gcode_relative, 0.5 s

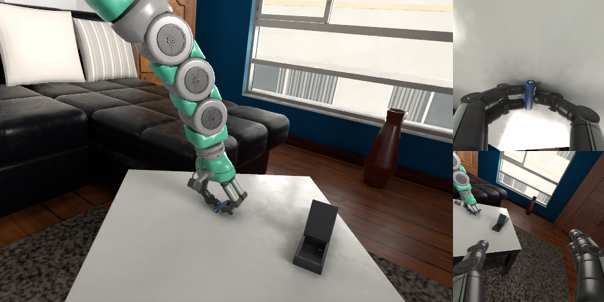R 671 -290 675, 81 52 -28, 58 -69 42, 126, tips 0 -75 146, 12 74 147, -12 74 147. L 811 242 382, 28 -5 -96, -37 92 -15, 11, tips 0 16 129, 12 -12 131, -12 -12 131. Camera 478 -234 763, 52 76 -38, 84 -53 9

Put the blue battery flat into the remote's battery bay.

T1 G91 G1 X0.0 Y-0.1 Z0.0
T2 G91 G1 X0.2 Y-3.3 Z13.0 A0.0 B0.0 C0.0 S0.0
T2 M100 (thumb) 0.0 -2.8 -2.6
T2 M100 (index) 0.0 1.3 -1.5
T2 M100 (middle) 0.0 1.2 -1.2
